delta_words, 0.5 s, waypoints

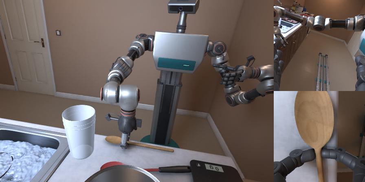R -11 472 513, 0 100 0, 17 0 99, 7, tips 0 -14 129, 23 102 129, 0 10 130, -23 102 129. L 456 186 774, -99 7 12, 10 -23 97, 126, tips 0 76 145, 23 -74 147, 0 -74 147, -23 -74 147. Camera 471, 3 39 92, 100 -8 0

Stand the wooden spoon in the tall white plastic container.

R up 19 tipaway 0 close 7t500509494i500487510m500486491r500487510 L right 0
